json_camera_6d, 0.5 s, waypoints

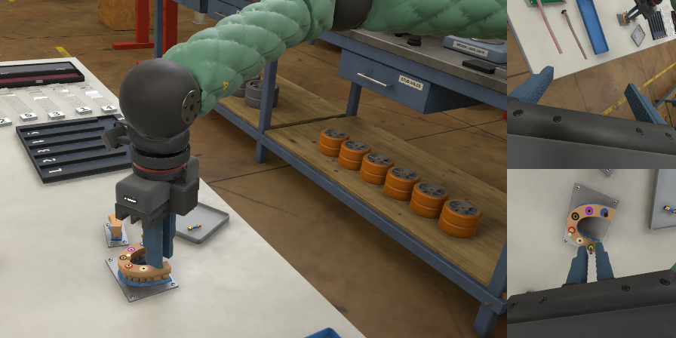R -121 107 660, -9 89 45, 43 -38 82, 13. L 347 98 319, -72 39 57, 8 -77 63, 110. Camera 1255, 9 -89 -45
{"right": {"position": [-0.121, 0.107, 0.660], "rotation": [-0.899, -0.266, 0.348, 0.429, -0.378, 0.820], "gripper": 0.013}, "left": {"position": [0.347, 0.098, 0.319], "rotation": [-0.691, -0.501, -0.521, 0.081, -0.770, 0.633], "gripper": 0.110}}

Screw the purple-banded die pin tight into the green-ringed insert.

{"right": {"position": [-0.121, 0.107, 0.659], "rotation": [-0.761, 0.233, -0.606, -0.643, -0.400, 0.653], "gripper": 0.013}, "left": {"position": [0.347, 0.098, 0.319], "rotation": [-0.690, -0.501, -0.522, 0.081, -0.770, 0.633], "gripper": 0.110}}
